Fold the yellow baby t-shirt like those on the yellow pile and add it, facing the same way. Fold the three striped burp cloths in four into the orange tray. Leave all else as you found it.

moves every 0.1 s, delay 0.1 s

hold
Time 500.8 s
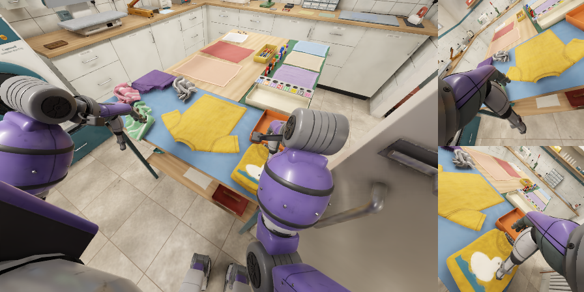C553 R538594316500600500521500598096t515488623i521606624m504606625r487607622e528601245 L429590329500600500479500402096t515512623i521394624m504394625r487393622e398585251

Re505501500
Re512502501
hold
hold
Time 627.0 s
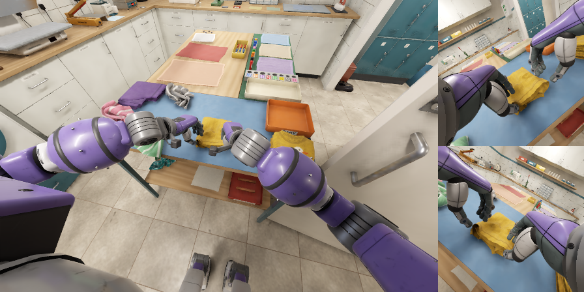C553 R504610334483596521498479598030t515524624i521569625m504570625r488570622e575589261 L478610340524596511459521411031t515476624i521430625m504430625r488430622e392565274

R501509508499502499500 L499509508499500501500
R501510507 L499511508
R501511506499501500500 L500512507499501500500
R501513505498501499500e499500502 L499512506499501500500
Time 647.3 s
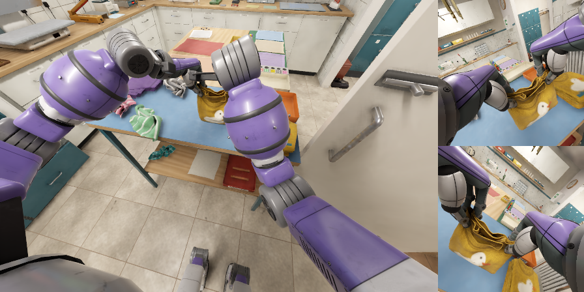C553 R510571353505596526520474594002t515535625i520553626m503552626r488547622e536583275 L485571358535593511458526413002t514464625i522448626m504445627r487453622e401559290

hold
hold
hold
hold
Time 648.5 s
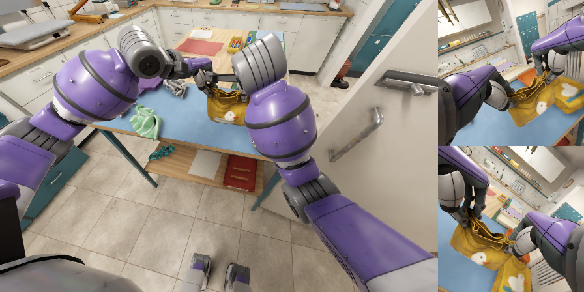C553 R520569348506596527521472594002t515535625i520553626m503552626r488547622e550583276 L495569353538592510457527414002t514464625i522448626m504445627r487453622e405561293

R527496488500501499500e539493499 L527496489501501499500
R527496488e541491497 L528496489501502499500
R528496487501501500500e541490494 L529496488
R529498488e534495490 L528498488500501499500
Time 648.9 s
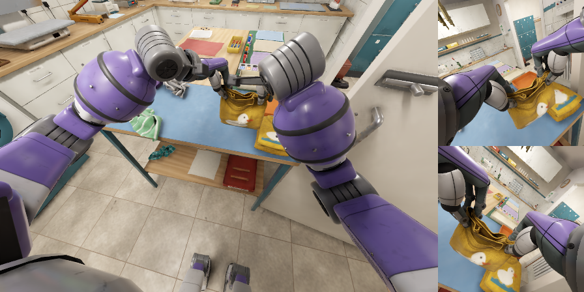C553 R533567342507596528522471593002t515535625i520553626m503552626r488547622e570579274 L508567348539591510455528415002t514464625i522448626m504445627r487453622e415564298

R530498488e526500487 L529498488500501498500
R529498488500501500500e521502486 L529498489500502499500
R529498488 L529499490500502499500
R529499489500501499500 L529499490
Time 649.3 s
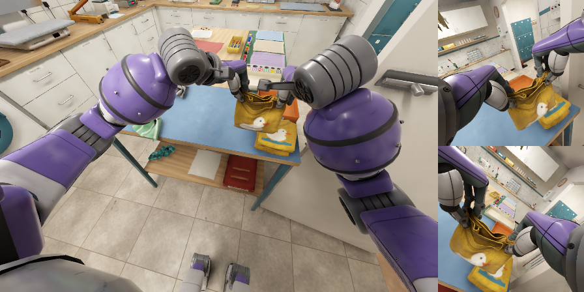C553 R544566337507596529523471593002t515535625i520553626m503552626r488547622e578579270 L519566344541591509454529416002t514464625i522448626m504445627r487453622e422565301

R527500490 L527499490500501498500
R526500490500501500500 L526500491
R525500491501501500500 L525501492500501499500
R524500491 L524500492501502499500
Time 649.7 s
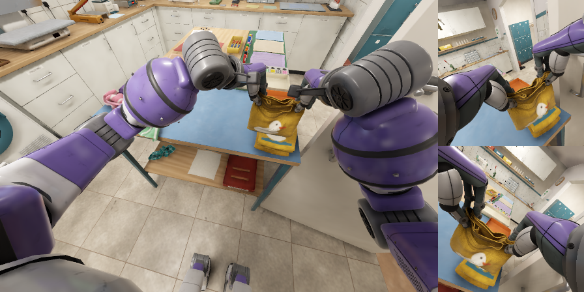C553 R557566332508595529524470592002t515535625i520553626m503552626r488547622e588581261 L532566339543590508453530417002t514464625i522448626m504445627r487453622e435568305

R522500492 L522500492
R519500493500501500500 L519500494500501499500
R515501495 L515501495
R510501497 L509500497
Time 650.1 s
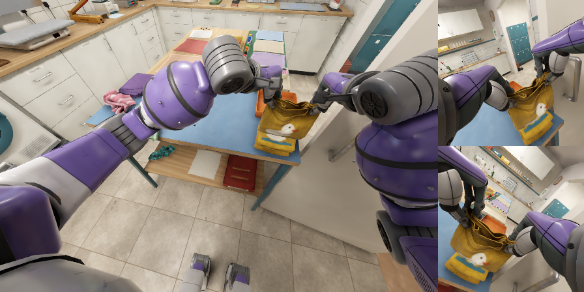C553 R565566330508595530525469592002t515535625i520553626m503552626r488547622e592581256 L540566337544589508452531418002t514464625i522448626m504445627r487453622e440569305

hold
L500500500
hold
hold
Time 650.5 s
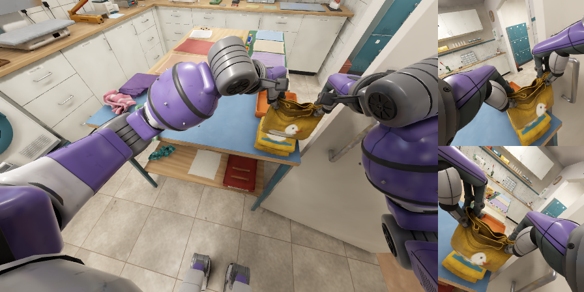C553 R566566329508595529525469592002t515535625i520553626m503552626r488547622e593581254 L541566336544589508452531418002t514464625i522448626m504445627r487453622e443569306

hold
hold
R496502495498501500500 L496502496498500501500
R492504490496502500500 L493504492496500501500
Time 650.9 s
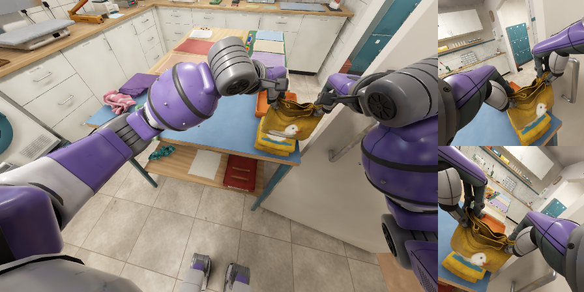C553 R566566328508596528525470592002t515535625i520553626m503552626r488547622e593581255 L541566336544590507452530417002t514464625i522448626m504445627r487453622e442569305

R493507489496502500500 L493507490496500502500
R496510491495501501500 L496510491496500502500
R499512495495500501500 L500512495495500502500
R500511499495500501500 L501512499495500502500
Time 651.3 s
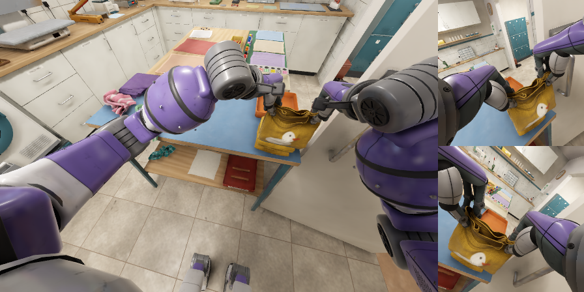C553 R564570325508597522527477593002t515535625i520553626m503552626r488547622e592582254 L539570332542591501452523416002t514464625i522448626m504445627r487453622e441570304

R501509504495500500500 L501509504496500502500
R502507509495500500500 L501507509496501502500
R504505516495500501500 L504505516495501501500e504492505
R506504521495500501500 L506503521495500501500
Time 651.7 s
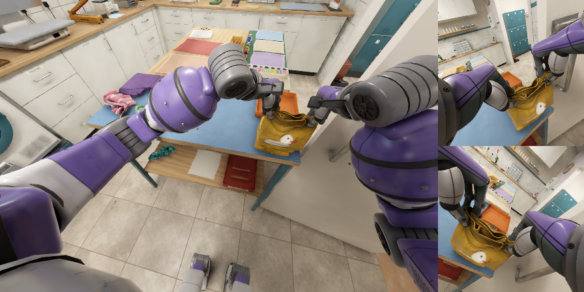C553 R565573328507599515527484595002t515535626i520553626m503552626r488547622e591581257 L540574335539592495450516415002t514464625i522448626m504445627r487453622e442569305

R507504525496500500500 L507503524496500502500
R508505527496500500500 L508505526496500502500
R508508527496500501500 L509508527496500501500
R508510527496500501500 L508511527496500501500
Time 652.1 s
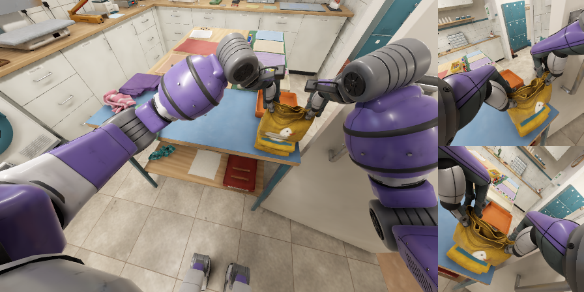C553 R567575337506599509527490596002t515535626i520552626m503552626r488547622e589579261 L542575344537592489450510414002t514464625i522448626m504445627r487453622e446566307

R508513526496500500500 L508512527496500502500
R508513524496500500500 L507513525496499502500
R505509515 L505509514
R501503505499500500500 L502503505
